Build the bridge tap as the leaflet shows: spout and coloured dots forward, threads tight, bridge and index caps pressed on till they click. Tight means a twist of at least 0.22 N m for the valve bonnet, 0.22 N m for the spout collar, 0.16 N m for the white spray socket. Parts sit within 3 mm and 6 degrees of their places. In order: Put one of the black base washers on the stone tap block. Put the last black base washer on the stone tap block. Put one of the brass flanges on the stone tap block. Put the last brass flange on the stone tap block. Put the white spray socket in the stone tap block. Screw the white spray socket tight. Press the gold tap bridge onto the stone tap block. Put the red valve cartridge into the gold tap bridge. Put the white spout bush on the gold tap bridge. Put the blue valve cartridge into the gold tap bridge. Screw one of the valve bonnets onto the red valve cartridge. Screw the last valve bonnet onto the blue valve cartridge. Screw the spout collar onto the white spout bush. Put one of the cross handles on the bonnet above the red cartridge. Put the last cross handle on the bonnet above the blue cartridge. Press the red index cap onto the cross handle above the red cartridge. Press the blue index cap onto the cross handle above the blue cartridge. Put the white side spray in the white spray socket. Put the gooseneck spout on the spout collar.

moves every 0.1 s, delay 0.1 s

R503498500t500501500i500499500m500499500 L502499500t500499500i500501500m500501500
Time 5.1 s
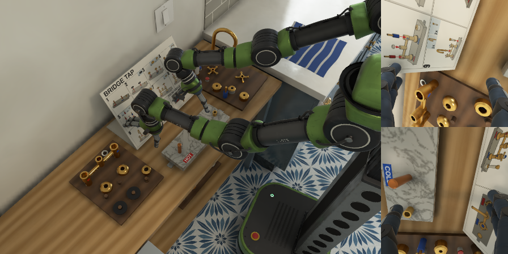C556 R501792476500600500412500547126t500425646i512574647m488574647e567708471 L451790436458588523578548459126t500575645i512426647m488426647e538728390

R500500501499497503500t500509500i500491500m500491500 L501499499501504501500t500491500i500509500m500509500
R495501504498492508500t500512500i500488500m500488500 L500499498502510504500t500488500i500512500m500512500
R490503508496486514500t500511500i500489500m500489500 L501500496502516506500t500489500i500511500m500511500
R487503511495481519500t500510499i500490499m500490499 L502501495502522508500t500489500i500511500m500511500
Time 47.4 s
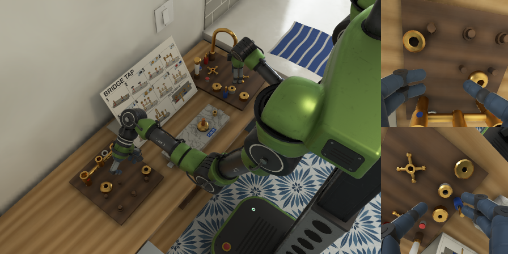C556 R550790514500600500509500400052t500465645i512534647m488534647e612752436 L432799400495599491444490417051t500535632i512466633m488466633e514743369

L454509465500489501500
L467514474500492501500
L481519485
L494516494
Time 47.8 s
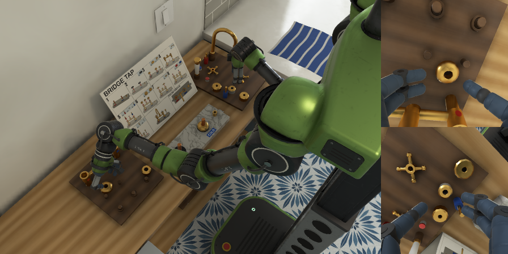C556 R550790513500600500509500400052t500465645i512534647m488534647e612752436 L418804389496599490454490412051t500535632i512466633m488466633e503737369

hold
hold
hold
hold
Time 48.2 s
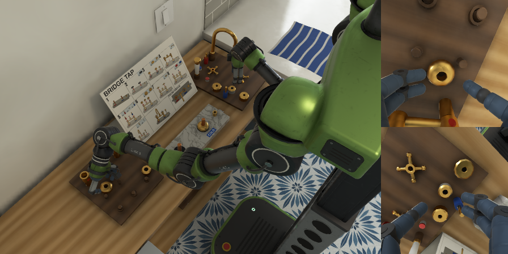C556 R551790513500600500509500400052t500465645i512534647m488534647e612752436 L417807388495599490455489411051t500535632i512466633m488466633e502737370

hold
hold
L501504500
L502509501501499501500
L502517501
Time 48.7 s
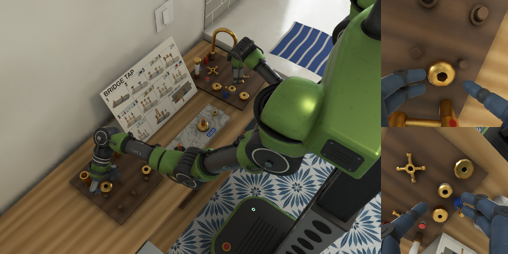C556 R550790513500600500509500400052t500465645i512534647m488534647e612752436 L417809388495599491455489411051t500535632i512466633m488466633e502737370

L501521501
L501520500500500500500
L501515500
L501509500
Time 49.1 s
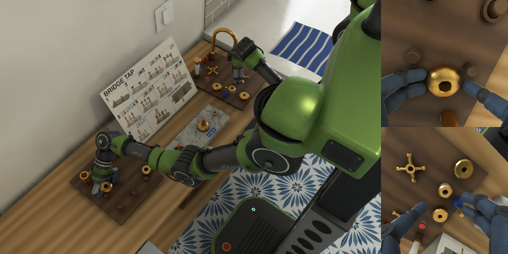C556 R551790514500600500509500400052t500465645i512534647m488534647e612752436 L417815389495599491455490411050t500535632i512468632m488467632e500735371

Li500499501m500499501
L501506498i500497502m500498502
Li500496503m500497503
Lm500496503
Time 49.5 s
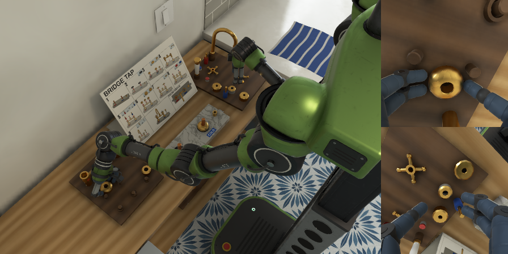C556 R551790514500600500509500400052t500465645i512534647m488534647e612752437 L417815389495600492455490411050t500535632i512468631m488468631e500735371

Lt500496497i500502500m500503500
Lt500495498i500504500m500504500
Lt500495498
Lt500502500i500505500m500505500
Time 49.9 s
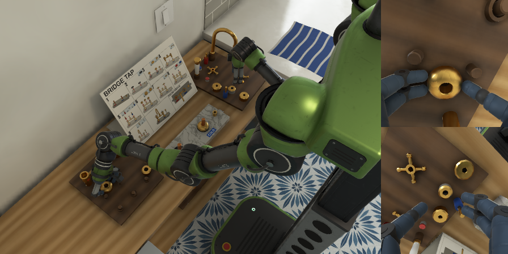C556 R551790514500600500509500400052t500465645i512534647m488534647e612752437 L417815390495600492455491411043t500531630i512471630m488471630e500735371

Li500505501m500500501
Lt500496498i500501500m500501500
Lt500489496i500502499m500504499
Lt500484493i500505498m500507498
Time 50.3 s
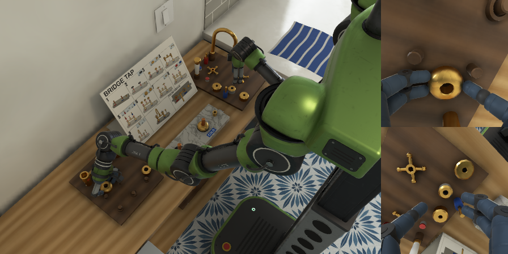C556 R551790514500600500509500400052t500465645i512534647m488534647e612752437 L417816389495600492455490411042t500531629i512472629m488472629e500735371

L501502497i500507498m500508498
L502498498t500488495i500508498m500509498
L502493499t500489496i500509498
L501489499500500500500
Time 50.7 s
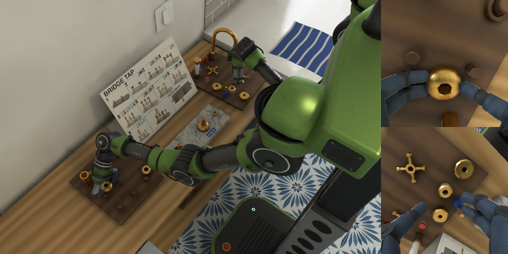C556 R550790514500600500509500400052t500465645i512534647m488534647e612752437 L417815389495600491455490411040t500528628i512471630m488471630e500735371

L501486500501500501500m500510497
L502489500
hold
hold
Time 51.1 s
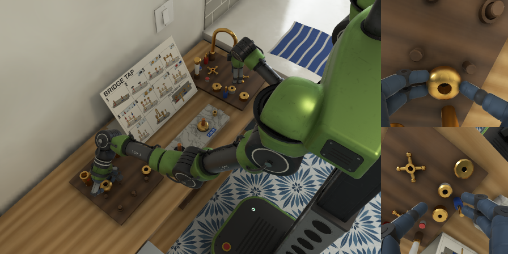C556 R550789513500600500509500400052t500465645i512534647m488534647e612752436 L417812389494600492456491411040t500528628i512472630m488471630e502737370

hold
hold
hold
L501490499
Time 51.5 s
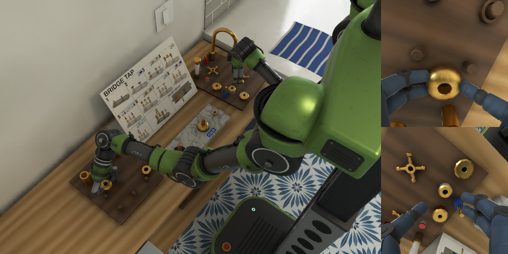C556 R550790514500600500509500400052t500465645i512534647m488534647e612752436 L417812389494600492456490411040t500528628i512472630m488471630e502737370

L503482500
L512479505500502500500
L524481512500505500500t500490497m500510496
L538484519499508500500
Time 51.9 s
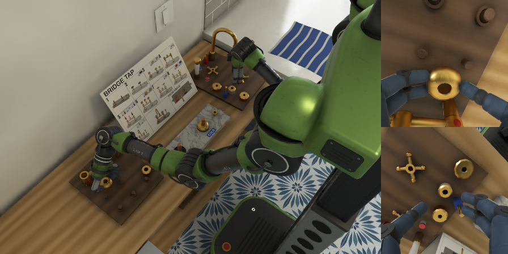C556 R550790513500600500509500400052t500465645i512534647m488534647e612752436 L420806391494600492454491412040t500528628i512472630m488471630e506739369

L547485524499511500500
L554486527499512500500
L557485528500513500500
L559485529500513499500
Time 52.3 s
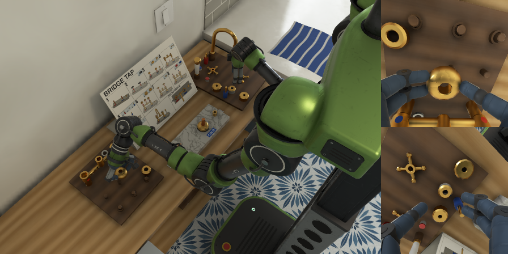C556 R551790514500600500509500400052t500465645i512534647m488534647e612752436 L440800401492599492440489421040t500529628i512472630m488471630e521746366

L559486529500513499500
L559486530500513499500
L559486530500513500500
L560486530500513500500
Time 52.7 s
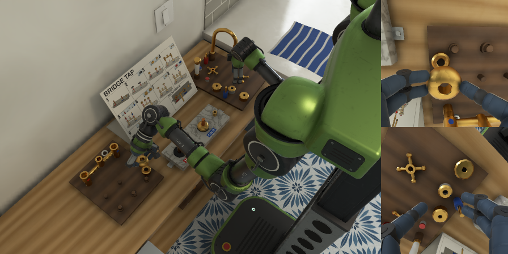C556 R551790514500600500509500400052t500465645i512534647m488534647e612752437 L460795412491599493428489431040t500529628i512472630m488471630e533749363

L559486529500513500500
L557486528500513499500
L553487527500512499500
L546491524500511499500
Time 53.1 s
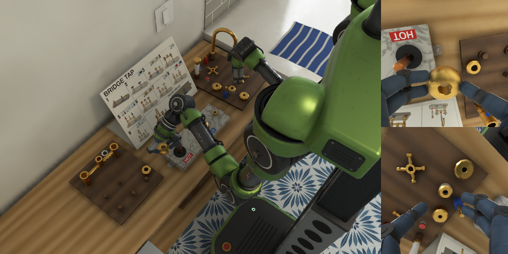C556 R551790514500600500509500400052t500465645i512534647m488534647e612752437 L480791422490599494419489443040t500529628i512472630m488471630e540751360

L538495520500509499500t500490497i500510496
L525504512
L513512505
L505512501500501500500
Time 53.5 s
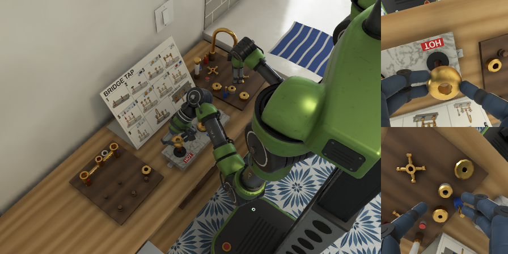C556 R551790514500600500509500400052t500465645i512534647m488534647e612752437 L488792426490599495415489448040t500529629i512472630m488471630e542751360

L502507500
hold
hold
hold
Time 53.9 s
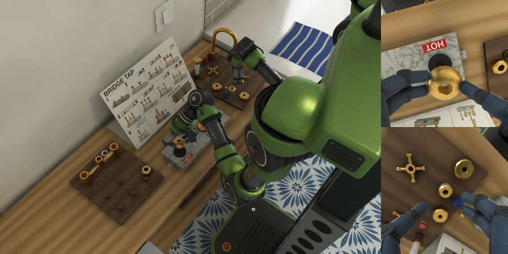C556 R551790514500600500509500400052t500465645i512534647m488534647e612752437 L488794427490599495415489449040t500529629i512472630m488471630e542751360

R500509498 L500500499
R498519498 L499502499
R497527498 L499504499
R497529498 L500505500
R498529498 L501506500500500500500
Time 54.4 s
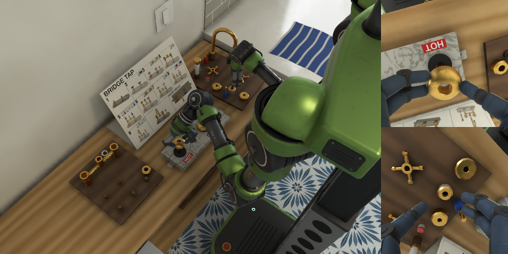C556 R549798513500600500509500400052t500465645i512534647m488534647e613752436 L488795427490599495415489449040t500529629i512472630m488471630e542751360

R498529498 L501509499
R499526498 L501515499
R499523498 L501522499
R500518499 L500528499
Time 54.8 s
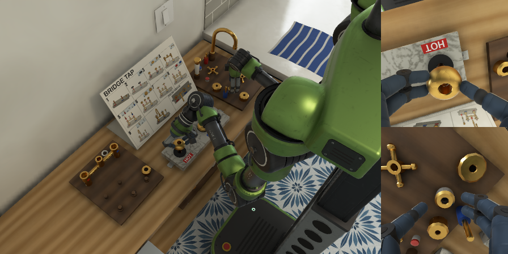C556 R549807513500600500509500400052t500465645i512534647m488534647e613752436 L488800427490599494415489449040t500529629i512472630m488471630e542751359

R500514499 L500529499
R501508499 L500524499500500500500
L500518499
L500510499
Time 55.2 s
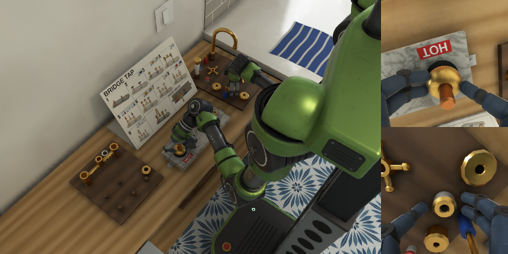C556 R549811513500600500509500400052t500465645i512534647m488534647e613752436 L488809427490599494415489449040t500529629i512472630m488471630e542751360

R500500499
hold
hold
hold
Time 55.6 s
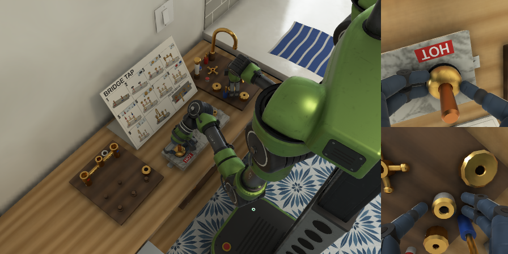C556 R549811513500600500509500400052t500465645i512534647m488534647e613752436 L488810427490599494415489449040t500529629i512472630m488472630e542751360

hold
hold
R500498499
hold
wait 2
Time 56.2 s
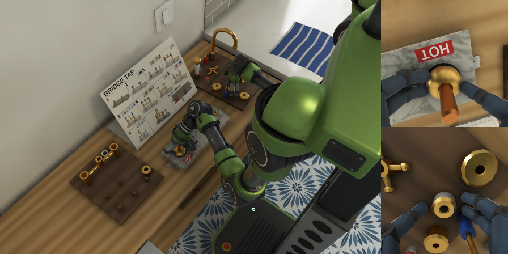C556 R549811513500600500509500400049t500467646i512532647m488532647e613752436 L488810427490599494415489449040t500529629i512472630m488472630e542751360

Rt500504500i500496500m500496500 L500500498t500493498i500507497m500508497
Rt500505500i500495500m500495500 L500499498t500498499i500503499m500503499
Rt500505500i500495500m500495500 L500498499t500501500i500499500m500499500
Rt500505500i500495500m500495500 L500496499t500502500i500498500m500498500
Rt500505500i500495500m500495500 L500486499t500503501i500496502m500497502
Rt500505500i500495500m500495500 L501474499t500504502i500496503m500496503
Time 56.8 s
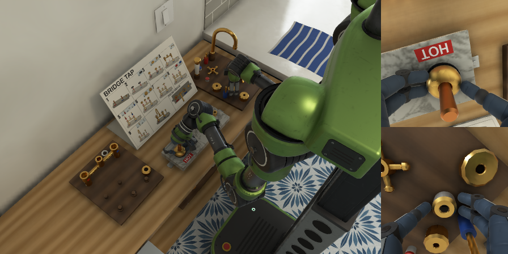C556 R549811513500600500509500400037t500473646i512526647m488526647e613752436 L488807427490599494415489449045t500532630i512469631m488469631e542751359

Rt500505500i500495500m500495500 L501459499
Rt500505500i500495500m500495500 L498450498t500502502
Rt500505500i500495500m500495500 L486448495500502499500t500501501i500499501m500499501
R501498499t500499500i500499500m500495500 L471454492500504499500
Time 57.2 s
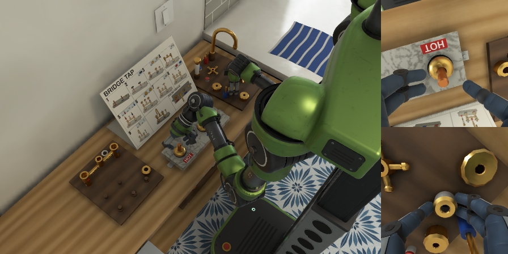C556 R549811513500600500509500400030t500476646i512523647m488522647e613752436 L486791426491599495414489450051t500535632i512467633m488466633e542751360

R501490499t500504499i500497499m500498499 L454469488501506498500
R501480498500499500500t500510497i500492498m500494498 L442483486501507498500
R502468493500497500500t500517494i500488496m500490496 L436493484501508498500
R504462485500494500500t500518493i500487496m500488496 L435497484501508498500
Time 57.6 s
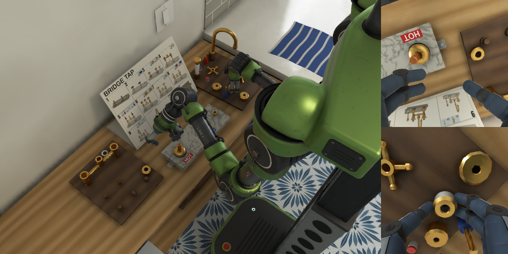C556 R549804512500600500511500401027t500478645i512523647m488521646e614752435 L466785422494600496410493457051t500535632i512466633m488466633e536750363

R507468472500488500500i500486496 L435497484501508498500
R511479461500483500500m500488496 L435497484502508498500
R510488456500480500500t500515495i500485495 L435497484502509499500
R507491457500480500500 L435498484502509499500
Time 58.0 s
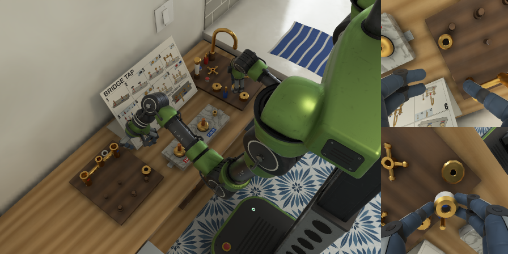C556 R552796499500600500530500405027t500478645i512523647m488521646e622752428 L443784417497600499406496467051t500535632i512466633m488466633e526747366

R499491463500479500500 L435498484501509498500
R491492469500479500500 L434498485501508498500
R482492477500479500500 L435498485501508498500
R475492483499479500500 L439499486501508499500
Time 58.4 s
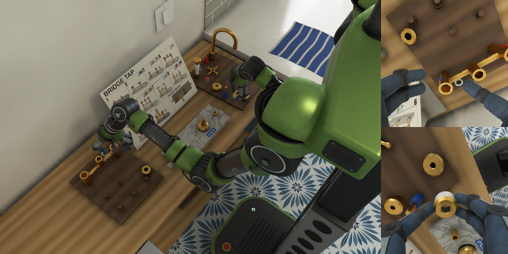C556 R549794489500600501550500414027t500478645i512523647m488521646e628751424 L422784412499600500403499475051t500535632i512466633m488466633e511741370

R470492488499480500500 L456508489501506499500
R470494490500481500500 L474516493
R478504493500486501500 L490515497
R488513496500492501500
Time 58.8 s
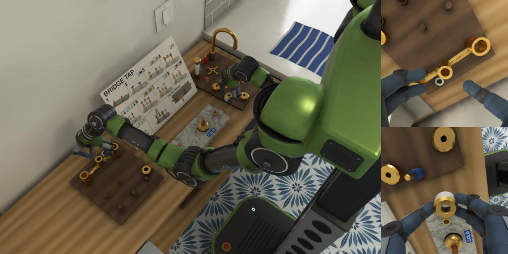C556 R539793486501600501569500427027t500478645i512523647m488521646e624752428 L410788409501600500402501480051t500535632i512466633m488466633e503737371

R496513498
hold
hold
hold
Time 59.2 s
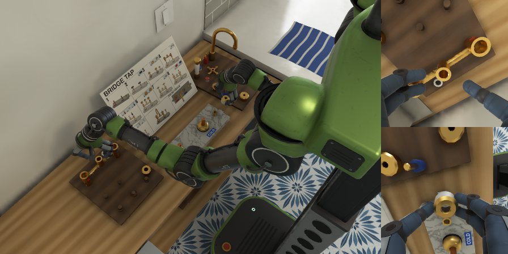C556 R538796485500600500571500429027t500478645i512523647m488521646e623752428 L410788409500600501402500480051t500535632i512466633m488466633e503737371

hold
R501500500
hold
L502499500
hold
hold
L501499500
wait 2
Lt500502502i500498502m500498502
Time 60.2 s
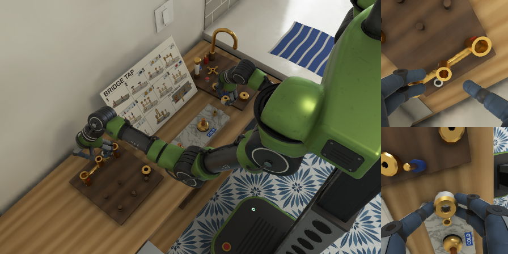C556 R538796486500600500571500429027t500478645i512523647m488521646e623752428 L410788409500600501402500480051t500535632i512466633m488466633e503737371

Lt500512509i500489508m500489508
Lt500526514i500475513m500475513
Lt500534511i500468511m500468511
Lt500528505i500472506m500472506
hold
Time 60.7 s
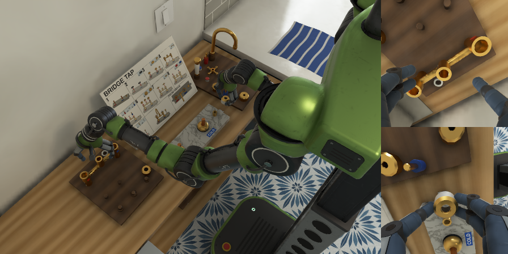C556 R538796486500600500571500429027t500478645i512523647m488521646e623752428 L410788409500600501402500480118t500569646i512433647m488433647e503737371

Lt500507500i500493500m500493500
Lt500502500
hold
R496500495 L501499500500501500500t500491500i500508500m500508500
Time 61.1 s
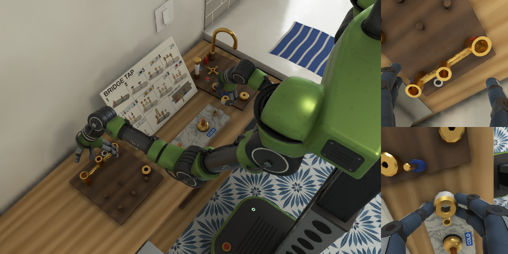C556 R538796486500600500571500429027t500478645i512523647m488521646e623752428 L410788409500600501402500480126t500575646i512426647m488426647e503737371

R488501488 Lt500488500i500512500m500512500
R480503480500499500500 L501500499
R475504474 L501501499t500490499i500510499m500510499
R476506475 Lt500490499i500510499m500510499
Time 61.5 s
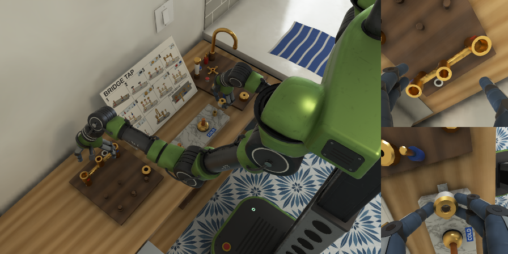C556 R530797479500600500571500430027t500478645i512523647m488521646e621752429 L410788409501600500402501481103t500561646i512441647m488441647e503737371

R482508480499500500500 L501501500t500489500i500511500m500511500
R489508488 Lt500488500i500512500m500512500
R496508494 L501500500500501501500t500488500i500512500m500512500
R499507498 L501500500t500488500i500512500m500512500
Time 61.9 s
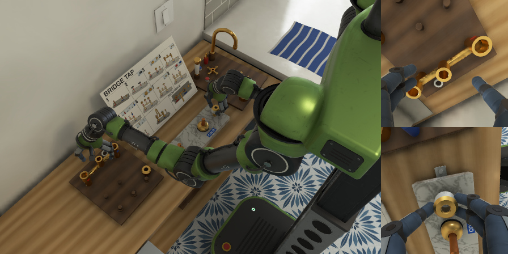C556 R526800475500600500571500430027t500478645i512523647m488521646e619752431 L410789409500600500402500481078t500548646i512453647m488453647e503737371

R501508500 L502501499t500488500i500512500m500512500
R501509500 Lt500488500i500512500m500512500
R501509500 L501501499t500489500i500511500m500512500
R501509499 L501504500t500496499i500504499m500504499
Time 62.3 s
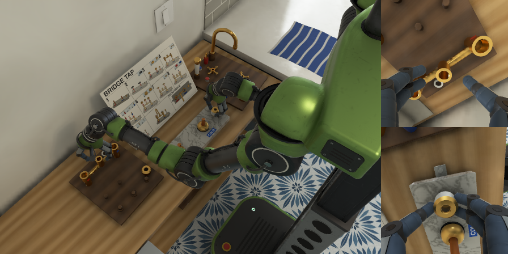C556 R526804475500600500571499430027t500478645i512523647m488521646e619752431 L410790409500600500402500482048t500533646i512468647m488468647e503737370

R501509499 L501510500t500497500i500503500m500502500
R501507500500508500500 L501514500t500496500i500503500m500503500
R501504500500522500500 L501514500t500490498i500507499m500508499
R501501500500534500500 L501510499t500498500i500502500m500502500
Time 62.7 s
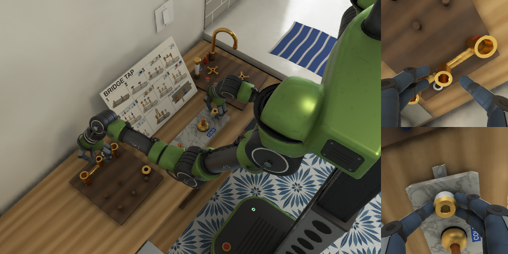C556 R526806475500600499564499423027t500478645i512522646m488521646e619752431 L410794409500600500402500482040t500529645i512471646m488471646e503737371

R501500500500541500500 Lt500502500
R502500500500543500500 Lt500504501
R502500499501544500500
R502499499501536500500
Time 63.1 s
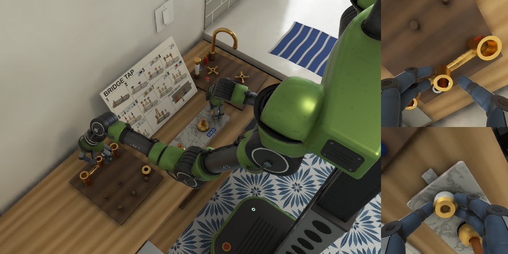C556 R526806475500600499520499402027t500478645i512522646m488520646e613752433 L410795409500600500402500482041t500530645i512472646m488471646e503737370

R501499499501522500500
hold
hold
L502499500
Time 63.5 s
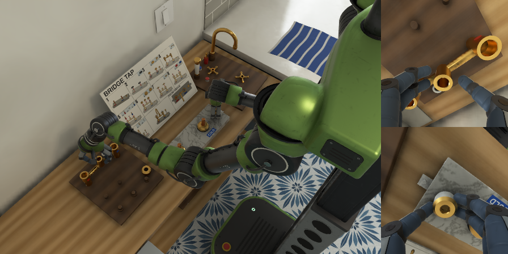C556 R526806475500600500501500400027t500477645i512522646m488520646e610752434 L410795409500600500402500482041t500530645i512472646m488471646e503737370

hold
R501501499t500508498i500493498m500494498
R501503499t500499500i500499500m500499500
R501503498500492500500t500498500i500501500m500502500
R501503499500476500500t500498500i500503500m500503500
R501503499499462500500t500497500i500504500m500505500
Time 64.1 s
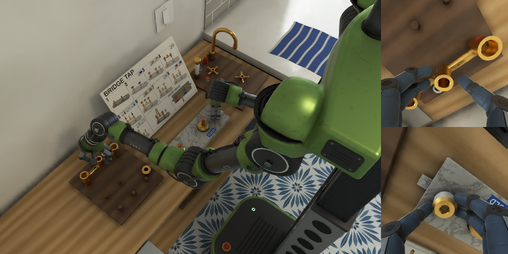C556 R526806475500600500511500401031t500474645i512523646m488522646e612752433 L410795409500600500402500482041t500530645i512472646m488471646e503737370

R501501500500455500500i500504500
R498499498500462501500i500502500m500502500
R493498495501477501500i500501500m500502500
R488499492m500502500
